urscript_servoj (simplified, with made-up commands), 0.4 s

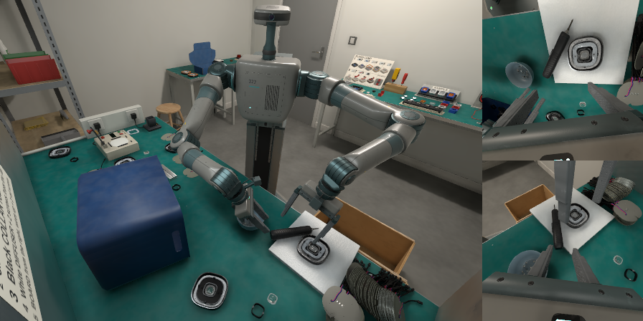R joints 62 8 -63 70 -95 79 -49, 643 115 125, -17 55 -82, 98 20 -7, 50. L joints 86 49 -96 95 96 -64 17, 655 239 160, 9 -32 -94, 46 85 -24, 128. Torso joints 726. Base. Camera 1246 155 825, -80 -18 -57, -24 97 2
right: servoj([1.0820, 0.1476, -1.0967, 1.2216, -1.6665, 1.3819, -0.8580])
right: rq_move(156)
left: servoj([1.4951, 0.8484, -1.6821, 1.6609, 1.6680, -1.1091, 0.3019])
left: rq_move(1)
set_torso([0.726])
set_base([0.000, 0.000, 0.0000])

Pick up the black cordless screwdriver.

right: servoj([0.9145, 0.0069, -1.0252, 1.0615, -1.5277, 1.2634, -1.2455])
left: servoj([1.3806, 0.8919, -1.6040, 1.4807, 1.8866, -1.1297, -0.5866])
set_torso([0.725])
set_base([0.000, 0.000, -0.0001])
